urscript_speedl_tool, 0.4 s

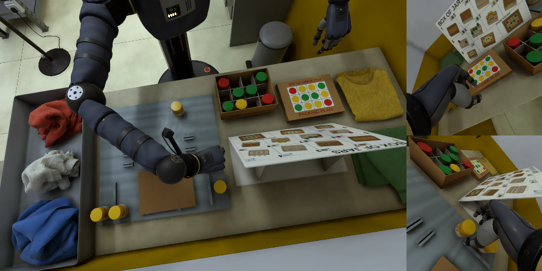R -8 644 103, 3 100 1, 92 -3 38, 38, tips 15 10 124, 15 82 125, 6 43 74, -10 40 66, -21 39 60. L 383 580 496, 0 100 0, -16 0 99, 13, tips 15 -27 124, 15 -66 125, 7 -44 74, -10 -40 66, -22 -39 59. Base. Camera 733, -5 96 28, 100 6 0

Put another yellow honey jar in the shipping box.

speedl(in_tool([-0.001, -0.002, 0.037, 0.00, 0.00, 0.00]), a=5) # right
rq_move(231) # right
set_thumb([0.000, 0.010, 0.000]) # right
set_index([0.000, -0.011, 0.000]) # right
set_middle([0.000, 0.000, 0.000]) # right
set_ring([0.000, 0.000, 0.000]) # right
set_little([0.000, 0.000, 0.000]) # right
speedl(in_tool([0.000, 0.000, 0.000, 0.00, 0.00, 0.00]), a=5) # left
rq_move(221) # left
set_thumb([0.000, 0.000, 0.000]) # left
set_index([0.000, 0.000, 0.000]) # left
set_middle([0.000, 0.000, 0.000]) # left
set_ring([0.000, 0.000, 0.000]) # left
set_little([0.000, 0.000, 0.000]) # left
set_base([0.000, 0.000, 0.000])
